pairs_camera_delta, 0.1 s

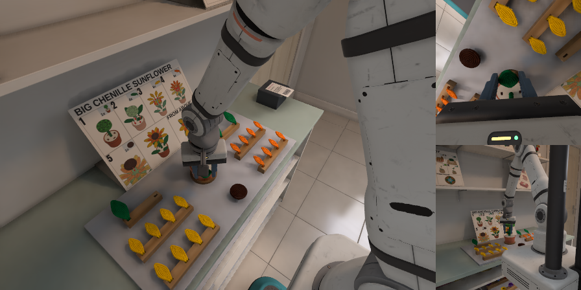R -37 81 649, -2 64 77, -99 8 -9, 39. Base. Camera 644, 2 -70 -71

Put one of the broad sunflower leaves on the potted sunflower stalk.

position x=-2 y=-10 z=+15 rotation rx=+0.7 ry=+0.0 rz=+0.0 grip=-10 | base forward=+0 left=+0 turn_left=+0.0
